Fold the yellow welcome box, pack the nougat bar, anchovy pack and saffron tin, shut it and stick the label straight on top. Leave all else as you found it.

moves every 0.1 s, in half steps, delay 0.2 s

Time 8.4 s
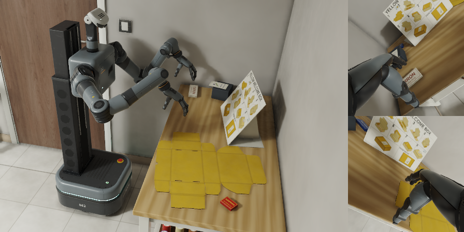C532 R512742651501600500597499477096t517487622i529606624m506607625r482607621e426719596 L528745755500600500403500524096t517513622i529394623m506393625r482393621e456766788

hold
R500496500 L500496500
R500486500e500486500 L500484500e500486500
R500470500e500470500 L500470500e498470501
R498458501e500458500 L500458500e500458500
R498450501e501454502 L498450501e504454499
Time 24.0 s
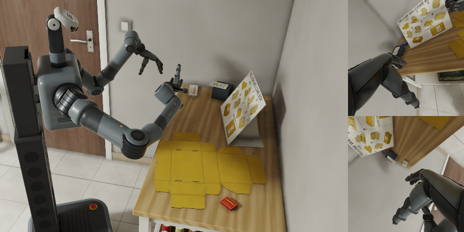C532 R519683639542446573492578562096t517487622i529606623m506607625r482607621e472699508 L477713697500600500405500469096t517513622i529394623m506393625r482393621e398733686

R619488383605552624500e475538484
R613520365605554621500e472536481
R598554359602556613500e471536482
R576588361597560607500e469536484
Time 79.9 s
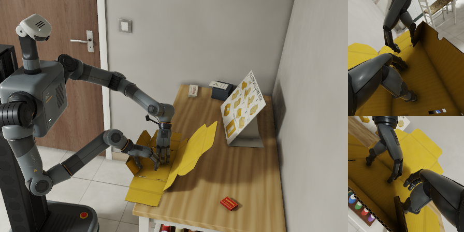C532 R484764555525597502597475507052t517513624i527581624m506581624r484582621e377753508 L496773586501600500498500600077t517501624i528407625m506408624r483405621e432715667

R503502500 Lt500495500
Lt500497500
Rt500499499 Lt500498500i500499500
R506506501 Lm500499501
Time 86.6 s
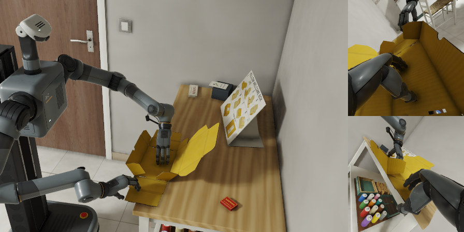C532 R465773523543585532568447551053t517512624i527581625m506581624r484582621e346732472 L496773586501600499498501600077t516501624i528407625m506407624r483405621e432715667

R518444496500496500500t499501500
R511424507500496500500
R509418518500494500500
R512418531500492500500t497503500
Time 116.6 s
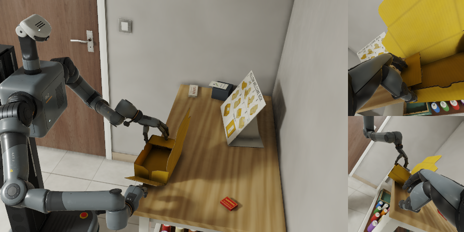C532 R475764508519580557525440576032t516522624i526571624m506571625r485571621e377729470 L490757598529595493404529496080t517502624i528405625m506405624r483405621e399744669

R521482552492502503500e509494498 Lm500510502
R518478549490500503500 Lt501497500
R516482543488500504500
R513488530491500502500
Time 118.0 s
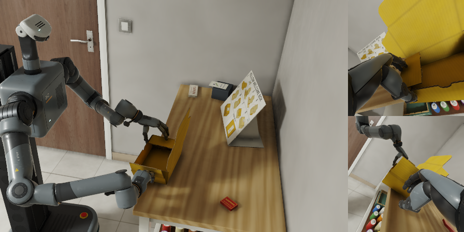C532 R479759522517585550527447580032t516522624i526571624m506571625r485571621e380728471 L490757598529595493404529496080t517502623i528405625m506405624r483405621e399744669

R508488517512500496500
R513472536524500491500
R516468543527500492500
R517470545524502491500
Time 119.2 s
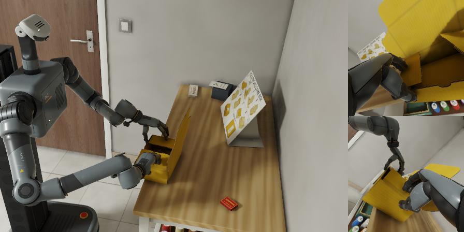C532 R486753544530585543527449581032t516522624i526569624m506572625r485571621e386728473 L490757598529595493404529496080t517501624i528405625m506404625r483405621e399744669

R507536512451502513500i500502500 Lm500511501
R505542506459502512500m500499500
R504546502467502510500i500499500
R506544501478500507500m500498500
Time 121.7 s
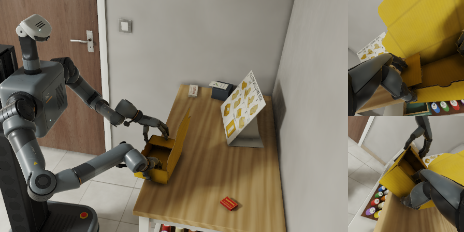C532 R487769545521598507532487594014t517536622i525566623m506567624r485568620e395722474 L490757598529595493404529496080t517501623i528405625m506405624r483405621e399744669

Rt505528486m500493498r500498500
Rt505526487i499490497r500498500 Lt500498500
hold
Rm500494498r500497500
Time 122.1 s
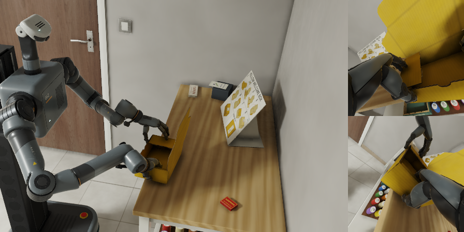C532 R486769544521598507532487594004t516541621i525561622m506562623r486565620e395722474 L490757598529595493404529496079t516501623i528405625m506404625r483405621e399744669

Lm500512500
Rr500497499
Rr500496499 Lt500499501
Lm500513501
hold
Lt501499500
R505500509500500497500t505524488i500492497m500496498
R503498510493502485500t504517493i500496499m500498500r500497499 Lm500513502
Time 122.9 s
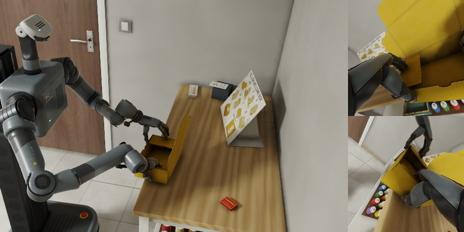C532 R487769544521598506532487594004t516541621i525560622m506562623r486564620e395722474 L490757598529595493404529496080t516501624i528405625m506404624r483405621e399744669

R501496512485504471500t503513495i500499500m500499500r500498499
R500494513479504460500t502510496i500501500m500499500 Lm500513502
R500494513476504453500t502508497i500502501m500500499
R500494510477502452500t501507498m500501500r500499499 Lm500514501
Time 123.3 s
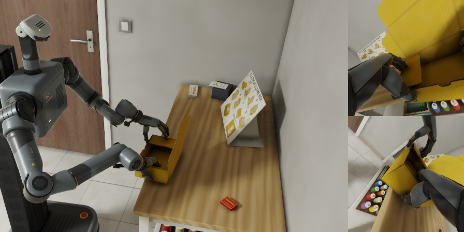C532 R487768544542590493532492594006t517540622i525561623m506563624r486564620e391724473 L490757599529595493404529496080t517501624i528405625m506404625r483405621e399744669

R500496510478502456500t501506498 L500528497
R501504507485502468500t500508498i500499500m500499500r500500501
R501512507492502483500m500498500r500501501
R502518506497500492500
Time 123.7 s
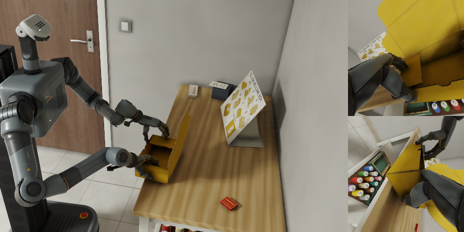C532 R487768544563576481532496595008t518538622i525562623m506564623r486564620e382733476 L490757598529595493404529496080t517501624i528405625m506405625r483405621e399744669

R502522506r500499500 Lm500514501
R502522506
L500528500
hold
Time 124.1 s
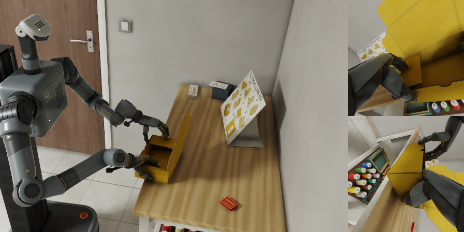C532 R487768545564574480533497594008t517538623i525562623m506562624r486564621e381734477 L490757598529595493404529496080t517501624i528405625m506405625r483405621e399744668

R504520505r500499500
Rt501508498
hold
L501524502t500497500i500501499m500510500r500502500
R502518503r500499500 L499504506t500491500i499507500r501508500
R502514503 L499478511t500498500i499511500m500512500r501511500
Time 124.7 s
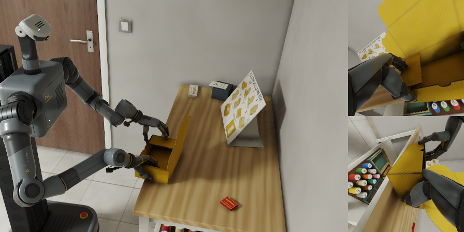C532 R487768545564575481533496594008t517537623i525562623m506562624r486563621e382734477 L490757598529595493404529496079t517501624i528406625m506404625r483405621e399744669

L502454519501508507500t500501500i499512500m500512500r501511500e516480520
Ri500499500m500499500 L508444527501520504500t500503500i499511500m500511500r501512500
Rm500498500 L516456536502536503500i499511500m500512500r501512500
L522470538504548502500t500499500i500504500m500505500r500504500
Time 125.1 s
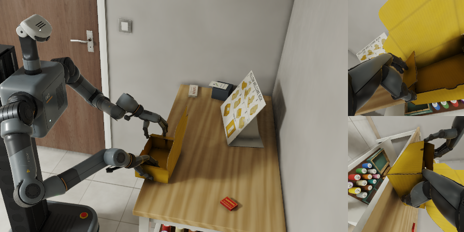C532 R487769545564574481532497595007t516538623i525561623m506562624r486563621e381734477 L490749602525596492403525503065t517499624i527418625m506417625r484419621e401741673

Rr500498499 L527478540506554501500t501482500i500506499m500501499r500502500
L528480542506556501500t502466497i499513497m500504498r500501500
L528480542504556502500t503458492i498520495m500509497r500503500
Rr500499500 L529480541504556502500t503465490i498521495m500514497r500503500
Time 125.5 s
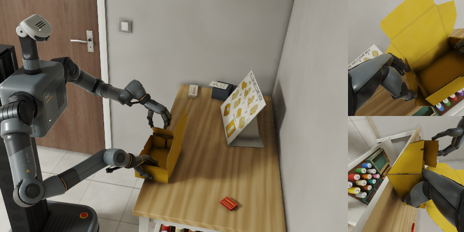C532 R487768545565574481532496595007t516538623i525561623m506562624r486563621e381734477 L495742612519597486414523545031t518477623i525432623m506426623r485425621e401729686

L531480542504556502500t498509502i501493503m500500502
L531482542503556500500t497520506i501486504m500496503
L529490541499554498500r500501500
L527504537494554499500
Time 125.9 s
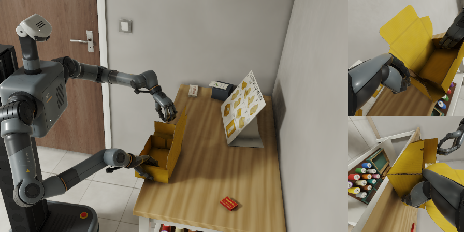C532 R487768545565574481532496595007t516538623i525561623m506562624r486563621e381734477 L501738621513598482439522576027t517474623i526431624m506429625r485428621e406715693

L526524530488554497500t500502500
L525540526483552495500
L523552523479550493500
L522556521477548493500
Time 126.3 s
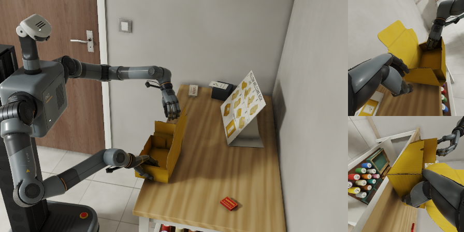C532 R487768545565574481532496595007t516538623i525561623m506562624r486563621e381734477 L506742626507596471468529590033t516478623i526429624m506428625r485428621e414715687

L520548515481538495500
L516536510488528497500
L508520507494516499500
L504508502
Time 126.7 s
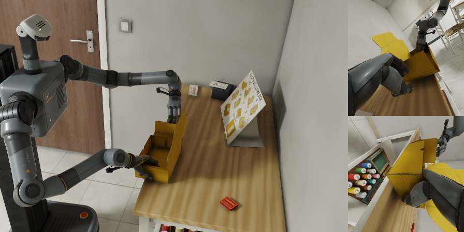C532 R487768545565574481532496595007t516538623i525561623m506562624r486563621e381734477 L509752629500590456498544590033t516478623i526429624m506428625r485428621e424717676

hold
hold
Rt503508497
hold
L501504502
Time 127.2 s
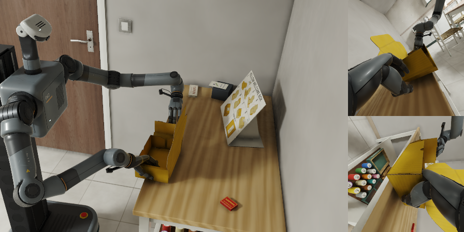C532 R487768545565574481532496595006t516538623i525561623m506562624r486563621e381734477 L509753629499590457499543590033t516478623i526429624m506428625r485428621e426717675

Rt502508498
L500502500
hold
hold
hold
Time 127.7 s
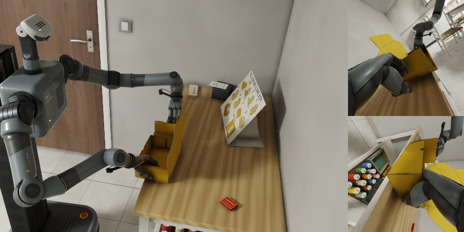C532 R487768545565574481532496595006t516538623i525561623m506562624r486563621e381734477 L509753629499590457498543590033t516478623i526429624m506428625r485428621e425717675

Rm500498499 L493522488487504500500
L483538472476508501500
L486526460467518503500
L493500449461526502500
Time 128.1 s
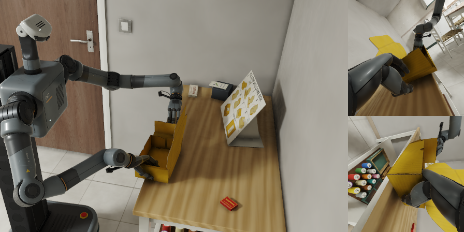C532 R487768545565574481532497595006t516538623i525561623m506562624r486563621e381734477 L506757625497584446502554584033t517478623i526429624m506428625r485429621e425720673

L496488440467522500500
L495490438479512499500
L491498441494500492500
L490504445507492487500
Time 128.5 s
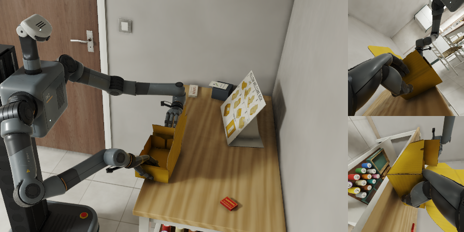C532 R487768545565574481532497595006t516538623i525561623m506562624r486563621e381734477 L504755612489572431513570571033t517478623i526429624m506428625r485429621e431720662

L490512455522490483500e460528534
L492518463536490482500i500499501e470510536
L493524472548494483500e482496532
L495528478553496484500
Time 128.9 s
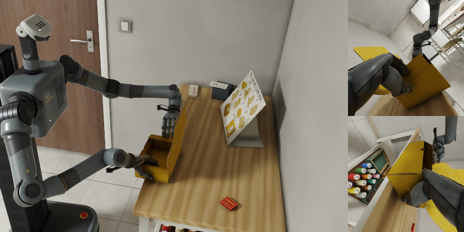C532 R487768545565574481532497595006t516538623i525561623m506562624r486563621e381734477 L502757604502582443516556582033t517478623i526429625m506428625r485429621e424726668

L499534483553498486500
L500540487547500489500i500501500m500501500
L501548494537500492500
L500548497525500496500
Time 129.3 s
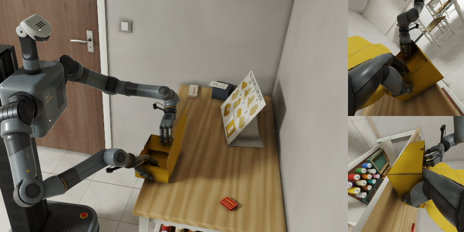C532 R487769545564574481532497595006t516539623i525561623m506562624r486563621e381734477 L502763601512597478519520596035t516479623i526428625m506428625r485429621e425723671

L503544500514498499500t501498500i500502499
L503538500
L501524502502500499500t501498500
hold
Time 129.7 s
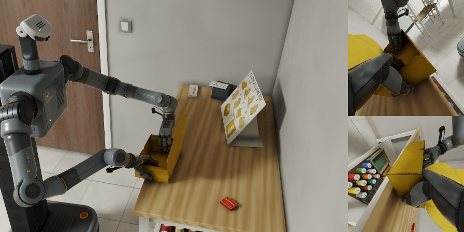C532 R487769545564574481532497595006t516539623i525561623m506562624r486563621e381734477 L502772601514598490519507598034t517479624i526429625m506428625r485429621e425723669

Rr500498499 Lm500501499
Lt500498500
Lt501493499i500503500m500502499r500503500
Rr500499500 L502504503498500501500t502479495i499510498m500506499r500505500
L502504503497500502500t503467489i499517495m500510497
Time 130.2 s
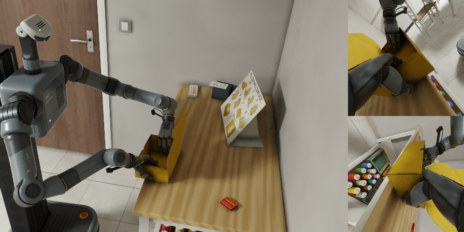C532 R487769545564574481532497595006t516539623i525561623m506562624r486563621e381734477 L501773601515598490519507598033t517478624i526429624m506428624r485429621e425724669

L502502503496500501500t504465486i498519494m500510497
L503500500496500501500t504466486i499518494m500511497r501507498
Rr500498499 L503498498496500501500t504468487r501508498
L502498496494502502500t504468487i499517495m500510497
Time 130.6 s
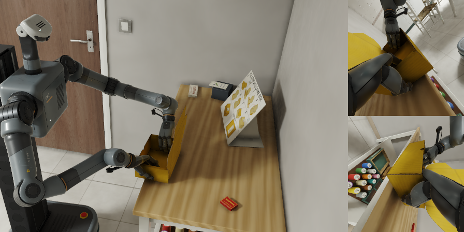C532 R487769545565574481532497595006t516538623i525561623m506562624r486563621e381734477 L502773603514598487519510598018t516470622i525436623m506435623r486434621e424724670

L501496494494502502500i499513496m500506498r500505499
R502512499r500499500 Lt505469487i499513496m500507498r500504499
L500496490496500501500i499512496r500504499
Lt505469487i499512496m500506499r500504499
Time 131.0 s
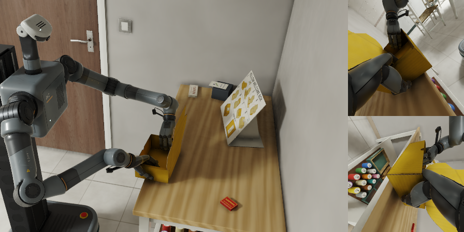C532 R487769545565574481532497595006t516538623i525561623m506561624r486563620e381734476 L502773603513598485519512597009t516466622i525441622m506440622r486438620e424724670

Lt505470486i499512496m500506499r500504499
Rt503509497 Lt505470486m500506499r500502500
hold
L500498490r500503499
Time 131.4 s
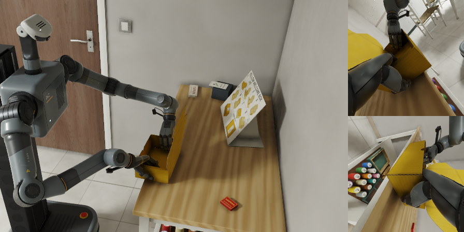C532 R488769545565574480532497595007t516538623i525561623m506561624r486563621e381734476 L502773603513598484519513597004t516464622i524445622m506443623r486441620e424724670

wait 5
R501512504 L498496491
hold
Rm500499500
hold
hold
L498496491499500483500t504476490i500506498m500503499r500503499
L497496490498498466500t504481493i500503499m500501499
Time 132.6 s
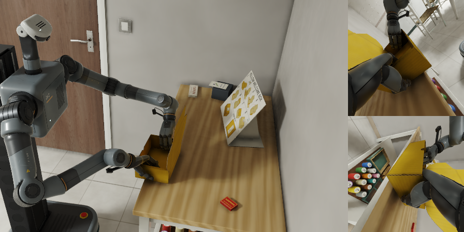C532 R488769545565574480532497595007t516537623i525561623m506561624r486563621e381734477 L502773603515598484519513597004t516464622i524445622m506443623r486441620e424724670

L495496491497496454500t503485495i500501500m500500499r500502499
L497494492496496447500t503486496i500498501m500499500
L497496492498496446500t502488496i501497501m500498501r500501500
L498498491497496451500t502489496i501496501
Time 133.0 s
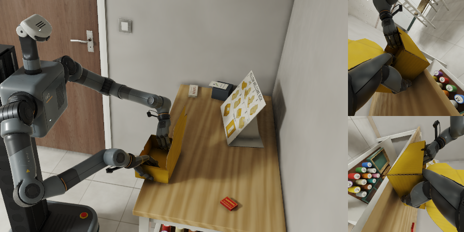C532 R488769545565573480533497594007t516537623i525561623m506561624r486562621e381734477 L502772603543589484520508598006t517466623i524445622m506442623r486441620e414729677

L499504493498498466500t501490497m500501500
L499510493498498481500t500491497i500500501m500501499r500500501
L502516493498500491500i500501500
L501524494r500501500
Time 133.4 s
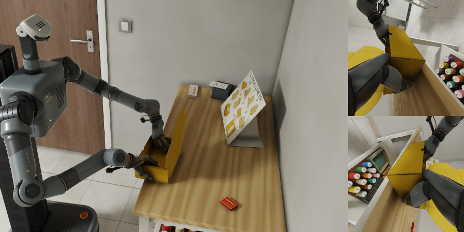C532 R487769545565573480533497594007t516537623i525561623m506561624r486562621e381735477 L502771603564575485519503598008t518466623i524442623m506441624r486441621e405732680

Rt504510497 L502524496t500491497m500499500r500502499
hold
R502512503 L502524496i500499501
L502524496499500496500
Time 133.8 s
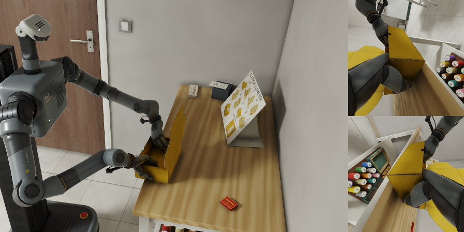C532 R487769545565573480533497594007t516537623i525561623m506561624r486562621e381735477 L502772602564575485519504598009t518467623i524444622m506441623r486442620e405732680

hold
hold
R516506500 L505514496
R529502498500496500500 L509506495
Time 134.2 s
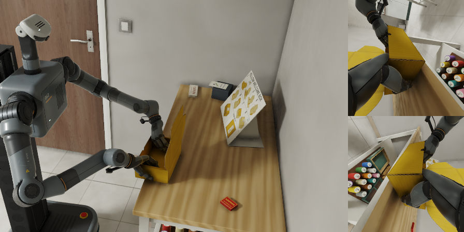C532 R487769545565573480533497594007t516537623i525561623m506561624r486562621e381734477 L502772602564575485519504598009t518468623i524444623m506441623r486442620e405733680

R542502495502494499500 L522502493499498496500
R549502494502492499500 L534498488498494494500
R549504494500492500500t502509497 L540500486498494494500t499491498i500499500
R548504496500492500500 L540500486496494495500
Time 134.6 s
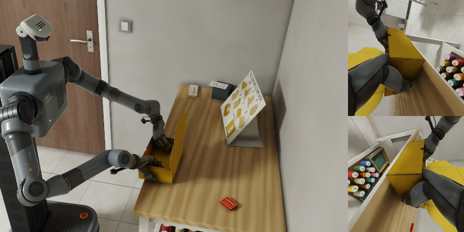C532 R496768543566573482529497596007t517537623i525561623m506561624r486563621e387731476 L507771601565575488516503599010t519468623i524443623m506441623r486442620e407733678

R544504498502492499500 L537500492498492497500
R537504499502494499500 L529500492498494497500
R523504500 L519500492499496496500
hold
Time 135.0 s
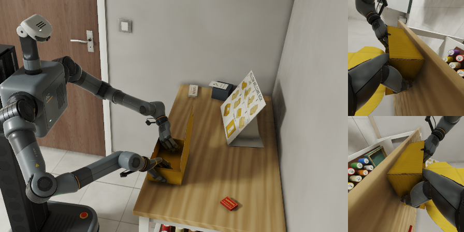C532 R505768542566573485525497597007t517537623i525561623m506561624r486562621e395726476 L514771600565575491511503599009t519467623i524443623m506441623r486442620e412733674

R501504504502498499500
hold
Rt501507498 Lr500499500
Rt500502499m500500499 Lt499495499i500497501m500498501r500497500
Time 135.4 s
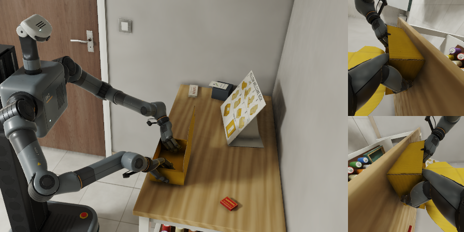C532 R505768541566573485525497597007t517537623i525561623m506561624r486562621e395725477 L515771600566575491510503599009t519467623i524443623m506441623r486442620e412733673

Rt500499500i500501500m500501500r500501500 Lt498502499i501493501m500494501r499494501
Rt500499500i500502500m500502500r500502500 Lt498507500i501490501m500492501r499491501
Rt500499500i500503500m500502501r500503500 Lt498507500m500493501
Rt500499499i500503500m500503500r500503500 Lt499506501
Rt500493499i501506500m500506500r499506500 Lt500503500
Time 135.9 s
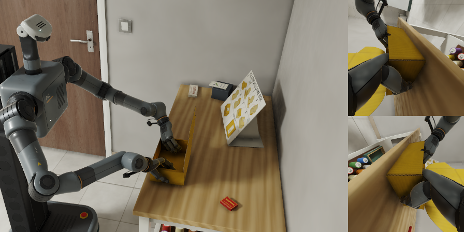C532 R505768542566574486524496597013t517534624i525563623m506563624r486565621e396725477 L515771600566574491510503599024t517474623i525433624m506433624r486432621e412733673

Rt500491500i500505501m500504500r500504500 Lt500501500
Rm500503501r500502500 Lt500499500
Rt500496501i500500501
hold
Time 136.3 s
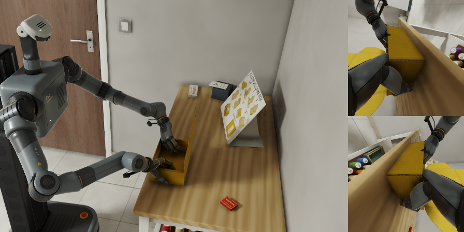C532 R505768542566574486524496597025t517526623i525568624m506567624r485569621e396725477 L515771600566574491510503599027t517475624i525432624m506432625r486432621e412733673

Ri500500501
R496500501i500501500 L497498500
R480482503 L482482504
R464460506 L465460507
R453444509 L451446508
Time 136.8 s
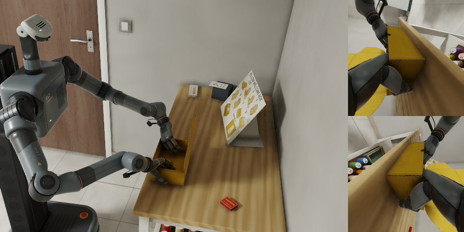C532 R504768542566574486524497597027t517525624i525568625m506568625r485569621e394725476 L514771600566574491510503599026t517475624i525432624m506432625r486432621e411733674

R449440510500500500500 L448442508500500500500
R452440504502506506500 L456444512499494508500
R464442493506514513500 L471446515498484517500
R482452481511524524500 L493454521498476527500
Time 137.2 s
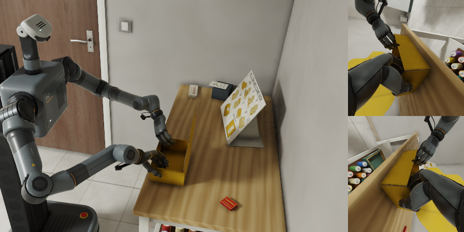C532 R493755544565574485526496597027t517525624i525569625m506568625r485569621e389723471 L503758602565575492508504600026t517474624i525432624m506432625r486432621e405731681

R501464472516532533500 L510464525497470535500
R511470469518534536500 L517470528495466539500
R512470467518536536500 L518470529495464539500
R508470468517536535500 L518470529497466538500
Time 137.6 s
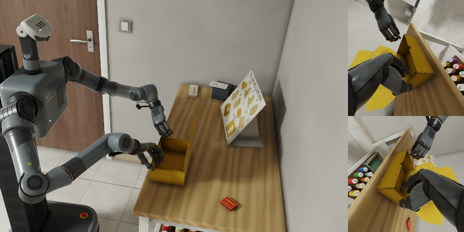C532 R490747540548586482544494590027t517525624i525569625m506568625r485569621e392719469 L502750607549587500489506599026t517474624i525432624m506432625r486432621e410728681

R507470467516534533500 L517470528498468537500
R506476472512526529500 L512476521498474530500
R505484481509518521500 L510484515498480520500
R503492490506510511500 L505492509499490511500
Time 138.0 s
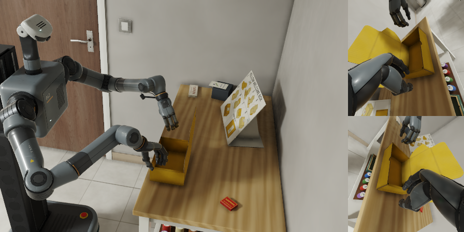C532 R491741533520597486566498575027t517525624i525569625m506568625r485569621e397715470 L505745613522597507464501593026t517474624i525432624m506432625r486432621e418723679

hold
hold
hold
hold
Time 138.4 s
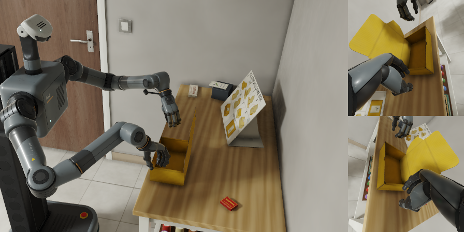C532 R491739531512599488571500571027t517525624i525569625m506568625r485569621e398714470 L506743615514599507458499591026t517474624i525432624m506432625r486432621e419722678

hold
R498498501
R497496500 L497498500
hold
hold
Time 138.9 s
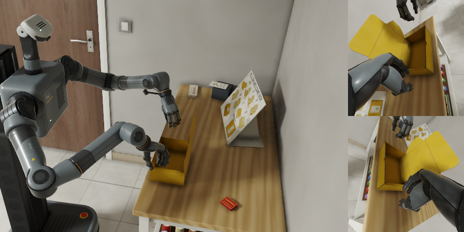C532 R491739531512599488571500571027t517525624i525569625m506568625r485569621e398714470 L506743615515599507458499591026t517474624i525432624m506432625r486432621e419722678

hold
R483502501501516507500t500496500i500504500m500505500r500505500 L477498516501490504500t500505500i500495500m500495500r500495500
R463502501500532516500t500490500i501510500m500511500r499510500 L452498533502478509500t500511500i501489501m500489500r499489500
R447500504502542522500t500485500i501515500m500515500r499513500 L432498546504472512500t500516500i501485501m500485500r499485500
R441500503503548523500t500482500i502517500m500517500r499515501 L424496552504468515500t500518500i502483500m500483500r498483500
